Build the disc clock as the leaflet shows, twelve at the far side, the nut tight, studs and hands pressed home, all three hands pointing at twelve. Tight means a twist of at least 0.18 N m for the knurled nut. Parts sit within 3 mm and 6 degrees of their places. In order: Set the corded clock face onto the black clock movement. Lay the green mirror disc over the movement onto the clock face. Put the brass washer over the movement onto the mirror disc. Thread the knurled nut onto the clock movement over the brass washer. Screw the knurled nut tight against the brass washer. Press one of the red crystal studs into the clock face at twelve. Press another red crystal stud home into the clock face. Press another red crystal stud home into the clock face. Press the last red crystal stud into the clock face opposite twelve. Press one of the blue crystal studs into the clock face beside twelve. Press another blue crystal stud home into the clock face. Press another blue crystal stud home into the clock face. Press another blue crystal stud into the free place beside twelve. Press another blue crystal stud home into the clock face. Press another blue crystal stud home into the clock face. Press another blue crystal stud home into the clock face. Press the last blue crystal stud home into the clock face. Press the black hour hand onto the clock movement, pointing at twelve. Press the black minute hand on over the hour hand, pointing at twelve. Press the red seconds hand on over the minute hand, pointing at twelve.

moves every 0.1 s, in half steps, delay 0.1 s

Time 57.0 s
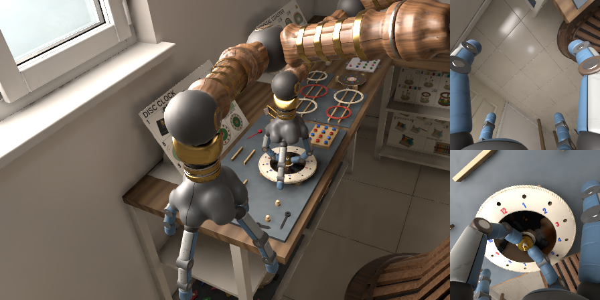C536 R526708506500600499592500462021t500480662i627500672m500521662r375500672e595613581 L477646371500600500548500588195t500610679i610500679m500390679r390500679e514592466

R502498499501606502500i495500503r507500503
R502498499501608502500
R502498499500608500500
R502498499500606500500
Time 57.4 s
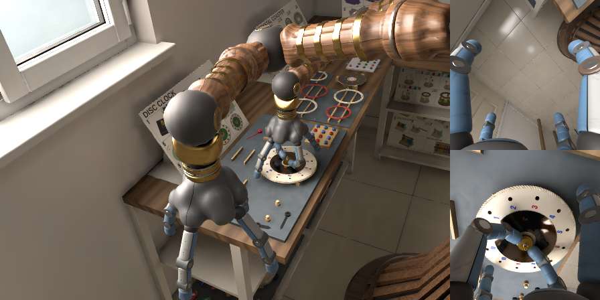C536 R526708506500600500536500407021t500480662i621500675m500521662r383500676e603627576 L477646371500600500548500588195t500610679i610500679m500390679r390500679e514592466

R502500499502606499500e527556459
R501500497502606499500
R499498498501606502500
R502498499501608502500
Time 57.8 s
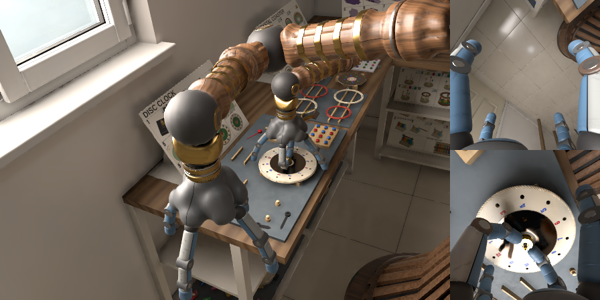C536 R526708506500600500456500410021t500480662i621500676m500521662r384500677e611640567 L477646371500600500548500588195t500610679i610500679m500390679r390500679e514592466

R502498499500608500500e524552441
R502498499502606499500
R502498499502606499500
R501500497501606502500
